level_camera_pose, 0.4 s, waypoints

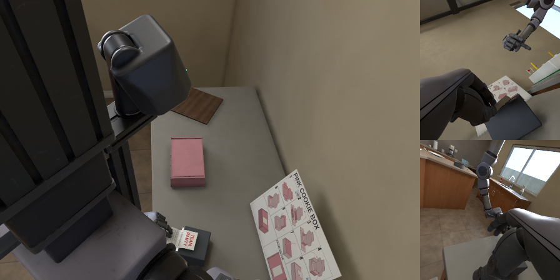R 60 1027 242, -29 96 -3, -76 -20 62, 78, tips 15 0 124, 25 93 125, 5 93 125, -11 40 66, -27 37 59. L -70 1166 486, 85 50 -18, -49 87 10, 0, tips 15 -42 123, 21 -54 124, 5 -52 125, -12 -43 55, -28 -40 51. Base. Camera 1252, 6 76 65, 100 -8 0
R515757310471596497424480562078t500500500i500500500m500500500r500500500l500500500 L483791371585550482451587510000t500500500i500500500m500500500r500500500l500500500 B500500500

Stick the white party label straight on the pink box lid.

Ri500499500m500499500l500500499 L477787373t502488496i499508497m500508496
